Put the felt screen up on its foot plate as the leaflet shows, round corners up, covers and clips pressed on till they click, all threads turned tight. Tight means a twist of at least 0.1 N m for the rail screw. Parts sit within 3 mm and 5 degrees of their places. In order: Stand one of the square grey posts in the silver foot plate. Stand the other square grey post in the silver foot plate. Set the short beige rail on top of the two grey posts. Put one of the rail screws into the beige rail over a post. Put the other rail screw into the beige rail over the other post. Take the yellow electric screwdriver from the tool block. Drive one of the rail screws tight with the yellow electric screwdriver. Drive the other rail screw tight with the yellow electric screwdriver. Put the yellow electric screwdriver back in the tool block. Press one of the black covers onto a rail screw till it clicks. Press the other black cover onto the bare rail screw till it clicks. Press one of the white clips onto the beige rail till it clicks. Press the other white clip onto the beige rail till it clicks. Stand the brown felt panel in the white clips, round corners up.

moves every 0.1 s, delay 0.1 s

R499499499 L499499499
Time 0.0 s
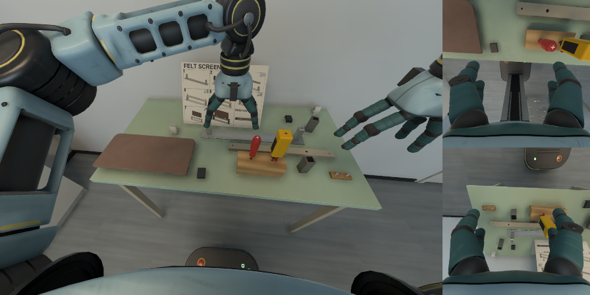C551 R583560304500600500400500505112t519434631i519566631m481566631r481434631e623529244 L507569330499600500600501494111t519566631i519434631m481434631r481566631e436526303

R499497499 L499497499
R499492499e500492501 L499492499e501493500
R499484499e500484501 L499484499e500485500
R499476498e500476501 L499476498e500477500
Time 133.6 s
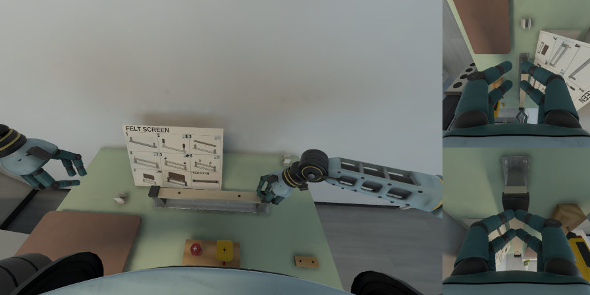C551 R540636304461592502494500400000t518491629i519504627m481506628r481493628e622564262 L397594299518598499506500600012t519514631i519486631m481486631r481514631e375559227

R500507499
R500508499t500494502e498500504
R500509499t501493502i500509503
R500509499t501492503i500510503
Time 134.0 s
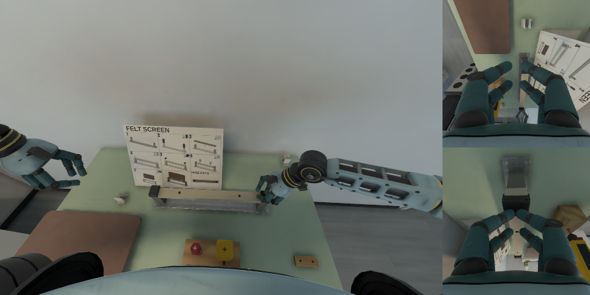C551 R540637305462592503494500400001t518491629i519508629m481514631r481487631e622564263 L397595300518598499506500600012t519514631i519486631m481486631r481514631e375559227

R500510499t501491503i500511504
Rt501490504i500512504
Rt501489504i500513505
Rt501488505i500515505
Rt501487505i500516506
Rt501486505i500517506
R501502500t502471504i500533504m500512500r500487500
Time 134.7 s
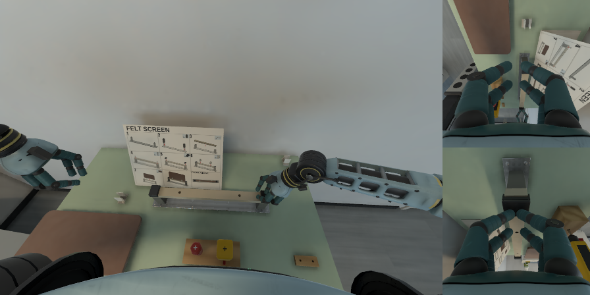C551 R540637305462593503494501400002t518490629i519508628m481514631r481486631e622563264 L397595300518598499506500600012t519514631i519486631m481486631r481514631e375559227

R502488502t502467503i500537503m500513500
R510480513501500501500t501467502i500537502m500511500r500488500
R523480530503500500500t500491499i500511499
R535486543504500499500t499509499i500492499
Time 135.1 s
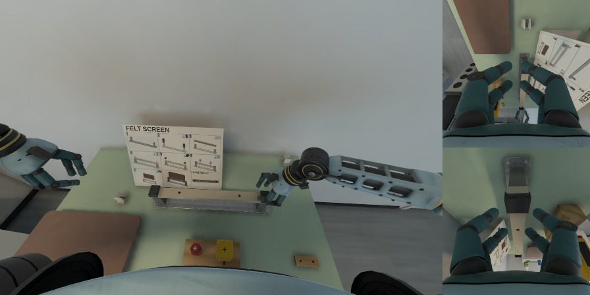C551 R542632307462592503494501400067t520458632i519542632m481526631r481474631e622561261 L397594299518598499506500600012t519514631i519486631m481486631r481514631e375559226

R541492551505500499500t499514499i500485499
R543496555506500499500t499511499i500487499
R544499556506501498500t500506500
R544502556507501498500i500496500
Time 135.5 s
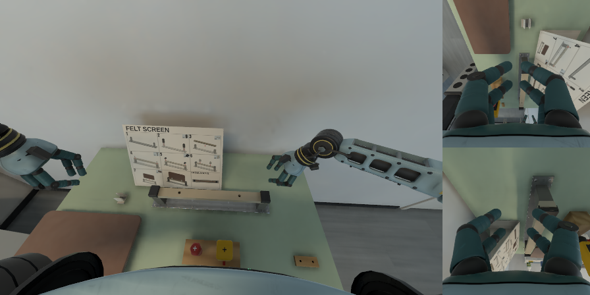C551 R554630324463593507494506400044t519470631i519531631m481527631r481473631e622561262 L397594299518598499506500600012t519514631i519486631m481486631r481514631e375559227

R544506554507501498500t500501500e491501517
R542514552507500497500
R540524550507500497500
R537534546506501497500
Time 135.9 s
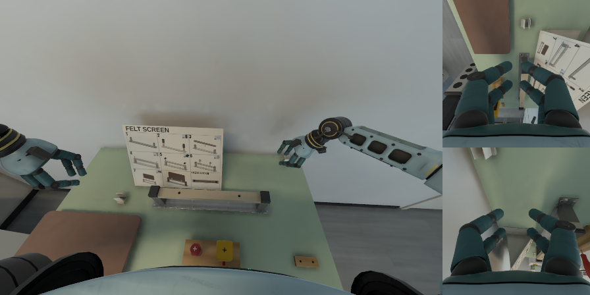C551 R570632344464592514494513401038t519473631i519527631m481527631r481473631e619562268 L397594299518598499506500600012t519514631i519486631m481486631r481514631e375559226

R533539541506501498500
R525538530505501498500
R515534516
R507524506
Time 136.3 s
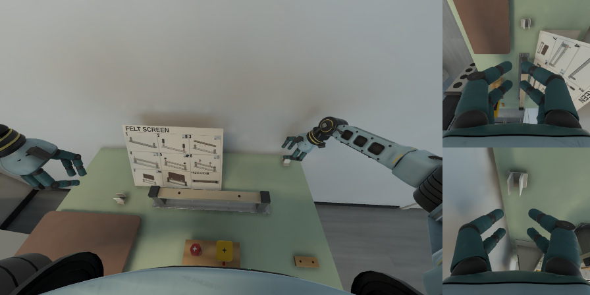C551 R582646360466592520494519402038t519473631i519527631m481527631r481473631e609570278 L397594299518598499506500600012t519514631i519486631m481486631r481514631e375559226

hold
R500504499
R500501499
hold
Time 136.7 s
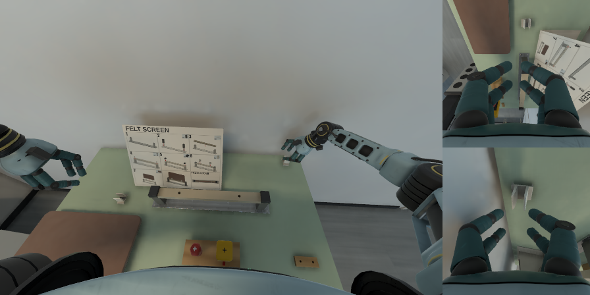C551 R583651361467592521494520402038t519473631i519527631m481527631r481473631e608572279 L397594299518598499506500600012t519514631i519486631m481486631r481514631e375559226

hold
hold
R500509499501500500500
R500518499501499500500
R500523499
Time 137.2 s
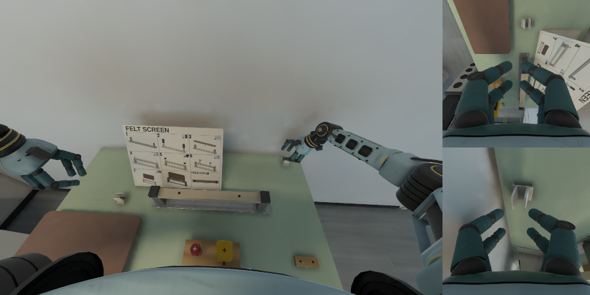C551 R583652362467592521494521402038t519473631i519527631m481527631r481473631e608572279 L397594299518598499506500600012t519514631i519486631m481486631r481514631e375559226

R500521500
R501519499
R500516499
R500510498
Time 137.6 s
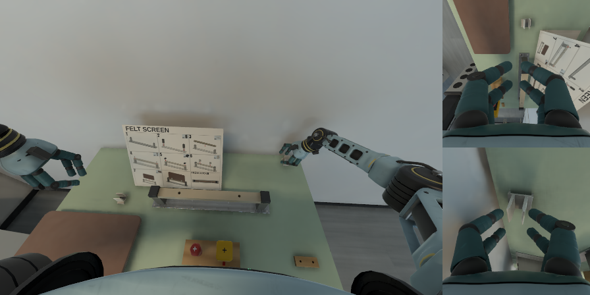C551 R583661361467592521495521402038t519473631i519527631m481527631r481473631e603577281 L397594299518598499506500600012t519514631i519486631m481486631r481514631e375559226

R500504499
R501501499
hold
hold
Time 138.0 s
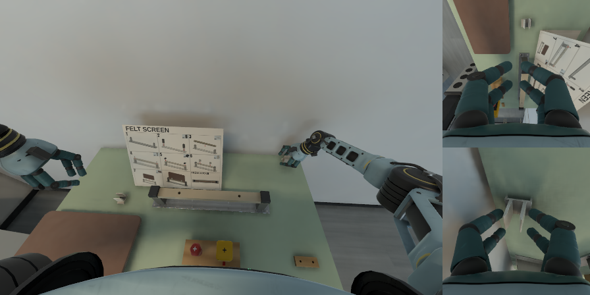C551 R583663362467592522495521402038t519473631i519527631m481527631r481473631e603578281 L397594299518598499506500600012t519514631i519486631m481486631r481514631e375559226

Rt500506500i500494500m500494500r500506500
Rt500512500i500488500m500488500r500512500
Rt500512500i500488500m500488500
Rt500502499i500496499m500496499r500503499
Rt500506497i500487495m500490496r500510496
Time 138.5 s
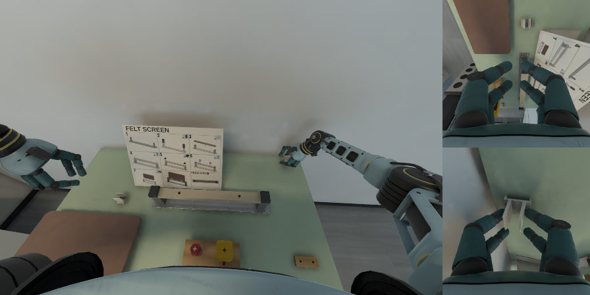C551 R583663362467592522495521402025t519480632i519521632m481517631r481482631e603578281 L397594299518598499506500600012t519514631i519486631m481486631r481514631e375559226

Rt500513494i500476489m500482491r500518491
Rt500517492i500472486m500477488r500523488
Rt500511496i500480492m500491496r500509496
Rt500504499i500487495m500504502r500496502
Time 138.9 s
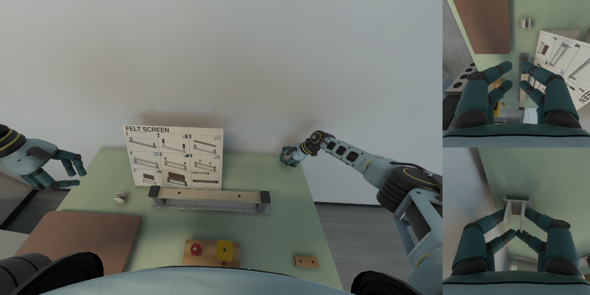C551 R583663362467592521495521402023t519481630i519521631m481505626r481494626e603578281 L397594299518598499506500600012t519514631i519486631m481486631r481514631e375559226

hold
hold
R496487498
R489475496499499500500
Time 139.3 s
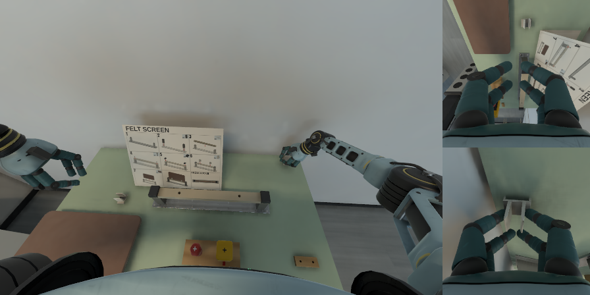C551 R583663362467592521495521402024t518480630i519521631m481509627r481490627e603577281 L397594299518598499506500600012t519514631i519486631m481486631r481514631e375559226

R470473489497498500500t500508498i500487496m500497499r500502500
R451479482494498500500t500511497i500485495m500495498r500505498
R438482475493497499500t500513496i500482494m500492497r500508497
R434482471493497498500t500514496i500479492m500491496r500509496
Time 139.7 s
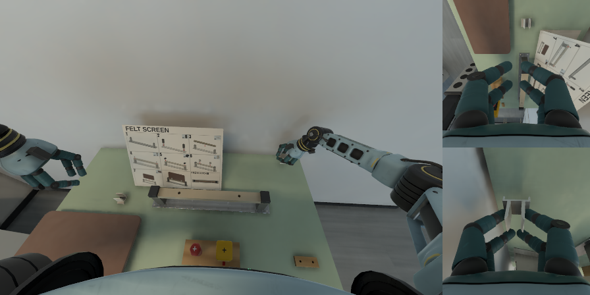C551 R574655359467593518496518402021t519481630i519519630m481507627r481492627e606573280 L396594299518598499506500600012t519514631i519486631m481486631r481514631e375559226

R435481466494497498500t500515495i500476490m500490495r500511495e499484506
R438480462496498498500t500516493i500473487m500488493r500512493
R441478457498499498500t500517493i500472487m500487493r500513493
R444476454499499498500
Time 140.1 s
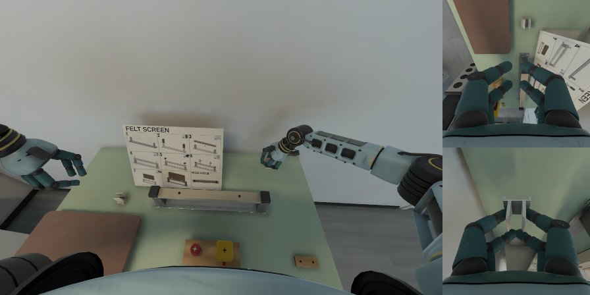C551 R548647345470595511500511401020t519483630i519519631m481505626r481494626e607566282 L397594299518598499506500600012t519514631i519486631m481486631r481514631e375559226

R448474451500500498500i500472486
R451473449502500499500
R455471447504501501500
R459470445505501502500
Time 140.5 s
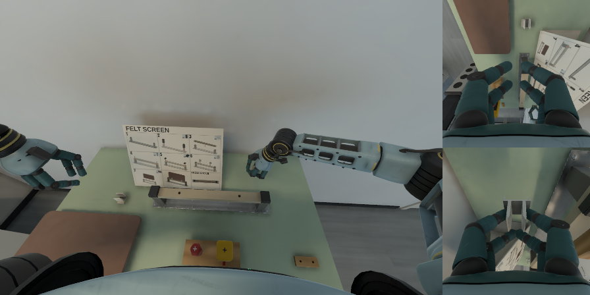C551 R531639330473595512500513401020t518483630i519519631m481505626r481494626e607564283 L397594299518598499506500600012t519514631i519486631m481486631r481514631e375559226

R464470444505502504500
R469474446505502505500
R478489459504502505500e497502502
R488505475
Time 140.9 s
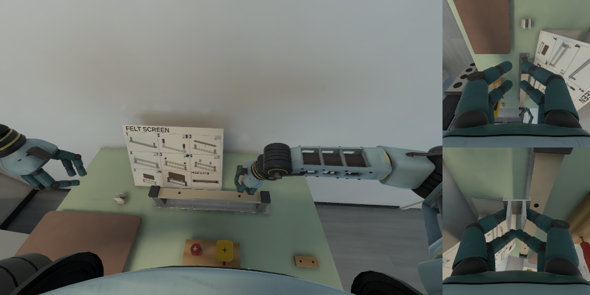C551 R517628309469593521496521402020t518483630i519519631m481505626r481494626e607562283 L397594299518598499506500600012t519514631i519486631m481486631r481514631e375559226

R495510489t500514495i500475489m500491495r500509495
R499507496t500508498i500483494m500499500r500502500
Rt500506499i500487496m500502501r500498501
Rt500507498
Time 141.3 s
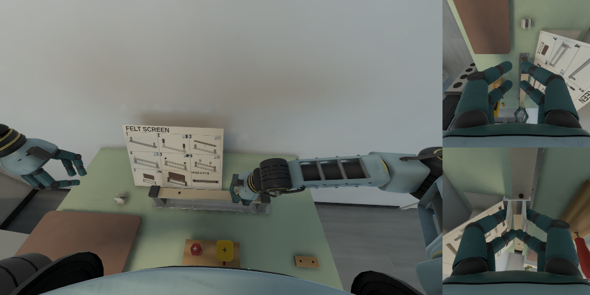C551 R514630305468592522495521402020t519482630i519519631m481505626r481494626e606564283 L397594299518598499506500600012t519514631i519486631m481486631r481514631e375559226

hold
hold
hold
R502500500494499502500
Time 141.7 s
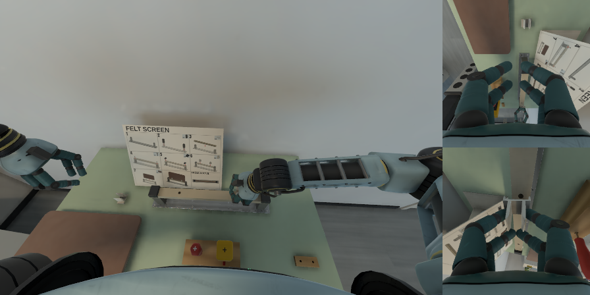C551 R514631305468592522495521402021t518482631i519519631m481507627r481492627e606564283 L397594299518598499506500600012t519514631i519486631m481486631r481514631e375559226

R503501501489499503500
R503501502487499504500
R503500502489500504500
hold
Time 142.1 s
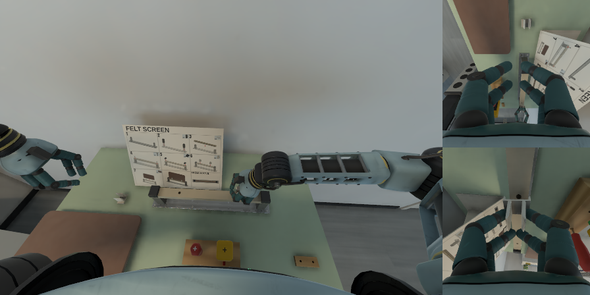C551 R515631305465593512496511401021t518482631i519519631m481507627r481492627e607563283 L397594299518598499506500600012t519514631i519486631m481486631r481514631e375559226

R502499499497500501500
hold
R501500499
hold
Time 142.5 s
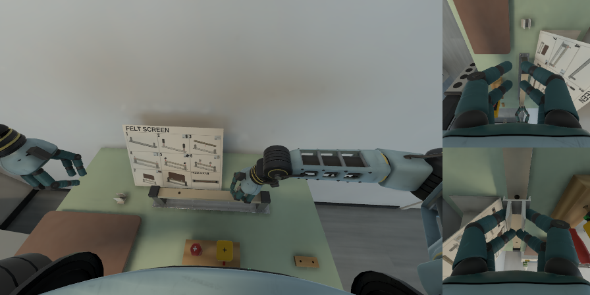C551 R515631305463593506496504400021t518482631i519519631m481507627r481492627e608563282 L397594299518598499506500600012t519514631i519486631m481486631r481514631e375559226

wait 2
R501505499
R501510499
R501512499
R501510499
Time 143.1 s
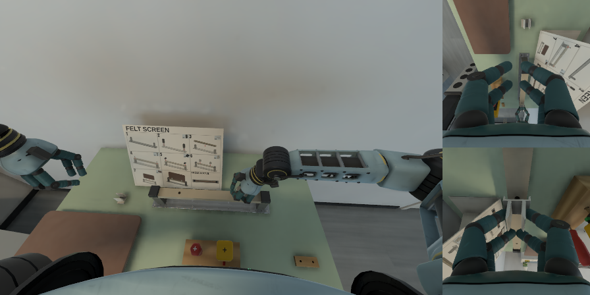C551 R515633306463593506496504400021t519482631i519519631m481507627r481492627e607564282 L397594299518598499506500600012t519514631i519486631m481486631r481514631e375559226

R501509499
R501508499
R501508499
R501508499
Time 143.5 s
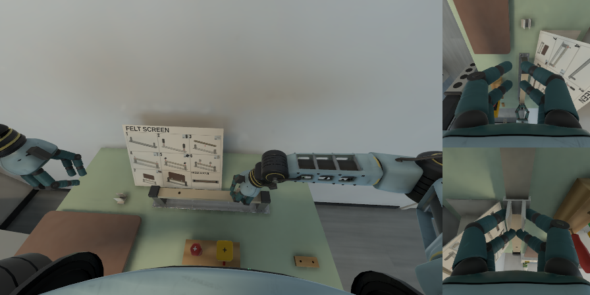C551 R515637306463593506496504400021t518482631i519519631m481507627r481492627e607566282 L397594299518598499506500600012t519514631i519486631m481486631r481514631e375559226

R501508499
R501508499t500509497i499486495m500498499r500502499
Rt500511496i499483494m500495498r500505498
Rt500513495i499480492m500492496r500508496
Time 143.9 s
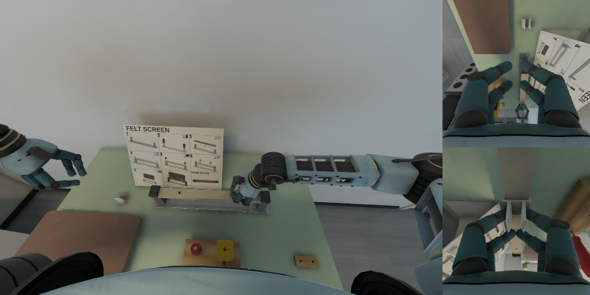C551 R515638306463593506496505400020t518482630i519519631m481507627r481492627e607567283 L397595299518598499506500600012t519514631i519486631m481486631r481514631e375559227

Rt500514494i500477490m500491495r500510495
Rt500516494i500475489m500489494r500511494
Rt500518493i500472487m500487492r500513492
Rm500487493r500513493
R502502500
R502499500
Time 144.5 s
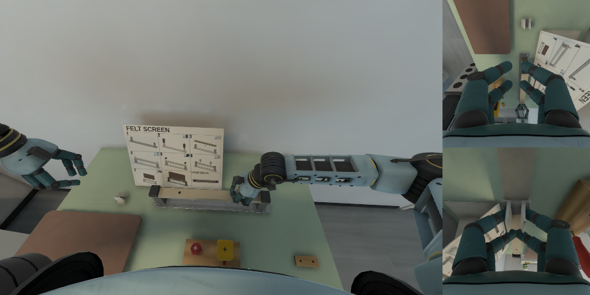C551 R515639306463593506495504400020t518482630i519518630m481505626r481494626e606567283 L397595300518598499506500600012t519514631i519486631m481486631r481514631e375559227

R502497499
R502495499
R502495499
hold
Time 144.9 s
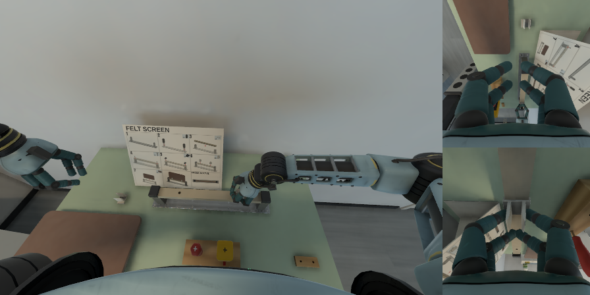C551 R515638305463593505495504400020t518482630i519519631m481505626r481494626e607567282 L397594299518598499506500600012t519514631i519486631m481486631r481514631e375559226

hold
Rt500509497i500485495m500494497r500507497
Rt500501500i500501500m500500499r500500499
Rt500498500i500502500m500502500r500498500
Rt500496499i500504499m500504500r500496500
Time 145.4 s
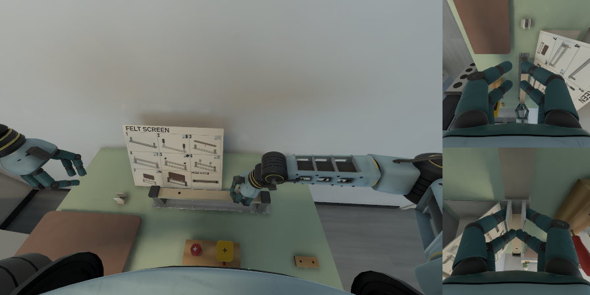C551 R515638305463593506496504400022t518481631i519520631m481506626r481493626e607567282 L397594299518598499506500600012t519514631i519486631m481486631r481514631e375559226

Rt500493500i500506499m500511502r500490502
Rt500493500m500514503r500487503
Rt500497501i500503501m500514504r500487504
Rm500510503r500490503
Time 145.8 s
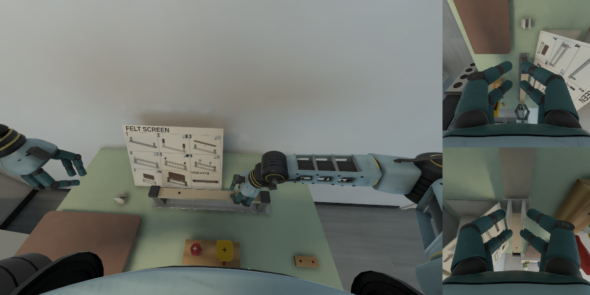C551 R515637306463593506496504400035t518474630i519526631m481518629r481482629e607567282 L397594299518598499506500600012t519514631i519486631m481486631r481514631e375559226

Rm500507502r500493502
hold
hold
R500486499e500491502
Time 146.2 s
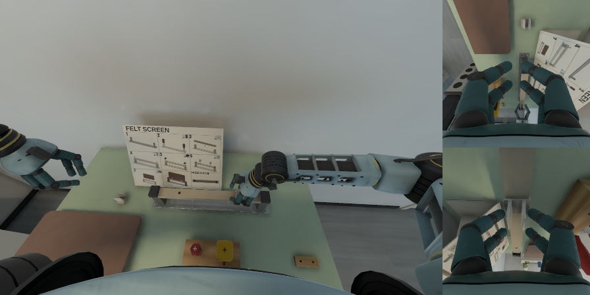C551 R515637306463593506496504400034t518475631i519526632m481525631r481475631e607567282 L397594299518598499506500600012t519514631i519486631m481486631r481514631e375559226

R502472500
R513465505500503498500
R527468510500505496500
R544475517501508494500
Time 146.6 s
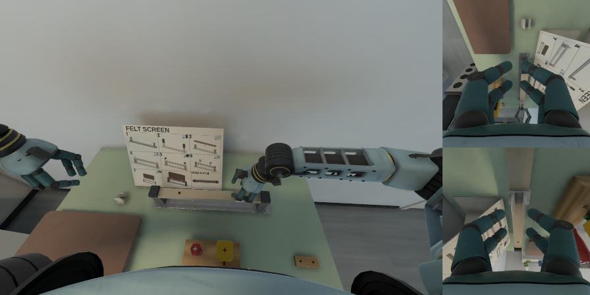C551 R518628307464593507494505400034t518475631i519526632m481525631r481475631e608562282 L397594299518598499506500600012t519514631i519486631m481486631r481514631e375559226

R557481520501510493500
R565483519500511492500
R567483516500511492500
R568481511499512493500
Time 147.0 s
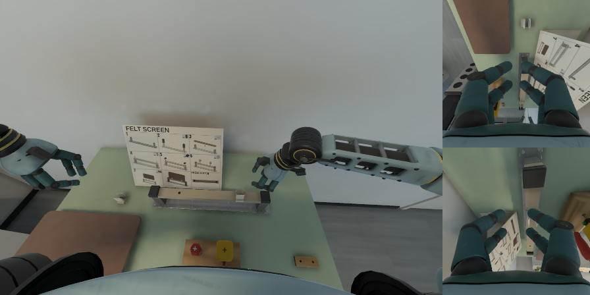C551 R540620315474596512481507402034t518475631i519526632m481525631r481475631e619556268 L397594299518598499506500600012t519514631i519486631m481486631r481514631e375559226

R568480506499512493500
R569479500499512494500
R568478495498512494500
R567478489497512495500
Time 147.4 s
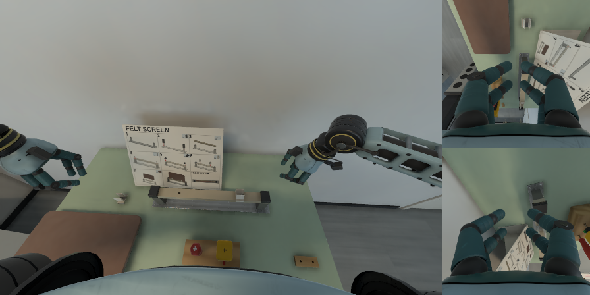C551 R565612316483598514467508406034t518475631i519526632m481525631r481475631e626554252 L397594299518598499506500600012t519514631i519486631m481486631r481514631e375559226

R566477484497512496500
R564477478497512497500
R562477472497512498500
R558477465497511500500e498505446 Le500500499
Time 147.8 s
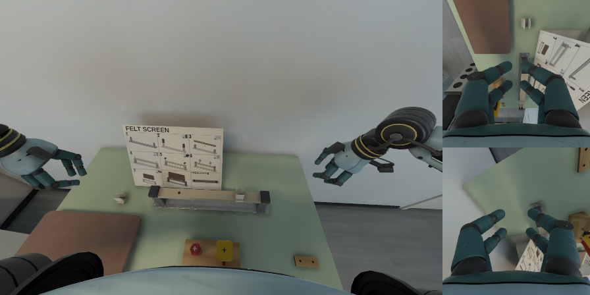C551 R585605310487598513455506411034t518475631i519526632m481525631r481475631e628553238 L397594299518598499506500600012t519514631i519486631m481486631r481514631e375559227

R555477460497511501500e494507446
R548479458497511502500e491509449
R540482459497510502500e489509456
R529487467497507502500
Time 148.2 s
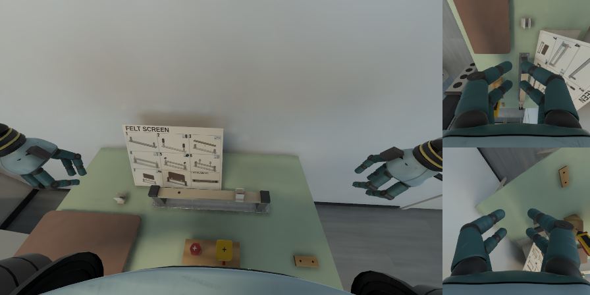C551 R606596295487598512442503419034t518475631i519526632m481525631r481475631e625555214 L397594300518598499506500600012t519514631i519486631m481486631r481514631e374559227

R519492478498504501500
R510496488
R504498495499501500500
hold
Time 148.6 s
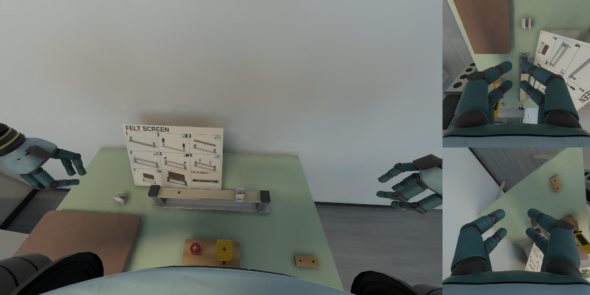C551 R611593290486598512439501421034t518475631i519526632m481525631r481475631e624556209 L397594300518598499506500600012t519514631i519486631m481486631r481514631e375559227

hold
hold
B500503500
B500511500
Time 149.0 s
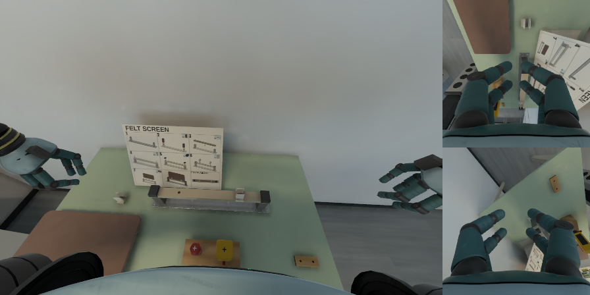C551 R611593289486598511439500421034t518475631i519526632m481525631r481475631e623556209 L396594300518598499506500600012t519514631i519486631m481486631r481514631e374559227

B500523500
B499536500
B499546500
B499553500
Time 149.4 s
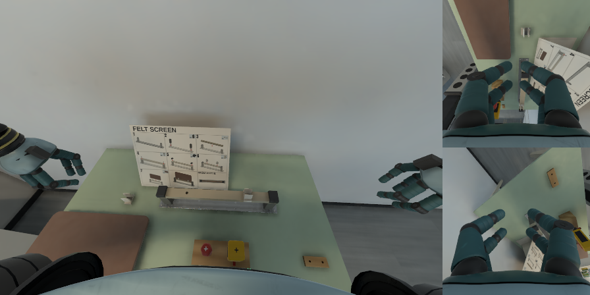C551 R610594289486598511439500421034t518475631i519526632m481525631r481475631e622556209 L396594300517598499506500600012t519514631i519486631m481486631r481514631e373559227

B499557500
B499559500
B499559500
B499555500
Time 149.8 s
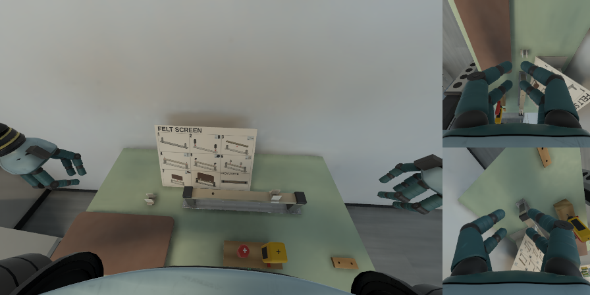C551 R611593289486598511439500421034t518475631i519526632m481525631r481475631e624556209 L397594300518598499506500600012t519514631i519486631m481486631r481514631e375559227

B499549500
B499541500
B499530500
B499518500
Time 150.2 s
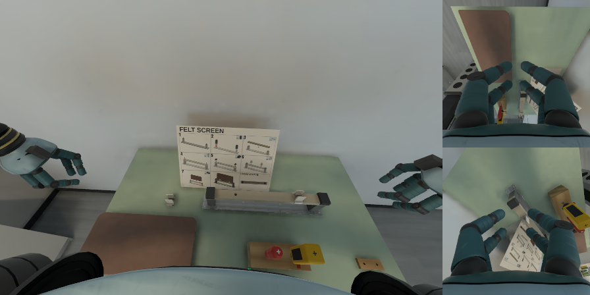C551 R611593289487599511439501421034t518475631i519526632m481525631r481475631e627556209 L397594300518598499506500600012t519514631i519486631m481486631r481514631e378559227

hold
R504502499
hold
hold
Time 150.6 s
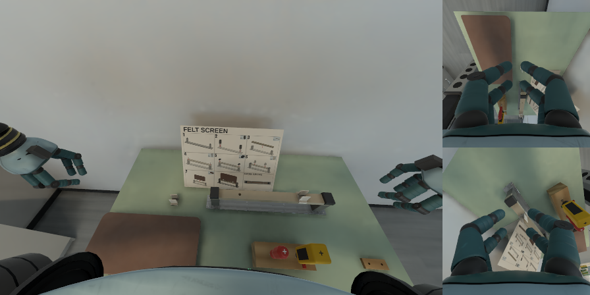C551 R611594289486598511438500421034t518475631i519526632m481525631r481475631e623556209 L397594300518598499506500600012t519514631i519486631m481486631r481514631e374559227

hold
hold
hold
hold
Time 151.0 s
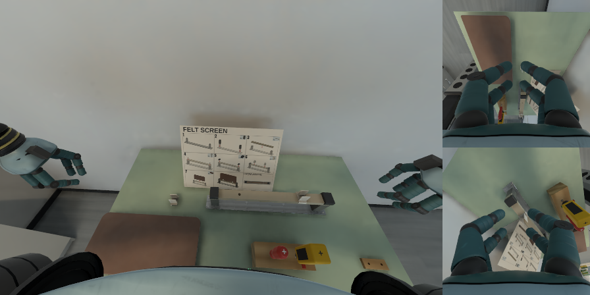C551 R611593289486598511439500421034t518475631i519526632m481525631r481475631e624556209 L397594300518598499506500600012t519514631i519486631m481486631r481514631e375559227

L516512502500500499500t500503500i500497500m500497500r500503500
L530527505500499498500t500512500i500488500m500488500r500512500
L543540507500499496500r500512500
L549546508500499495500
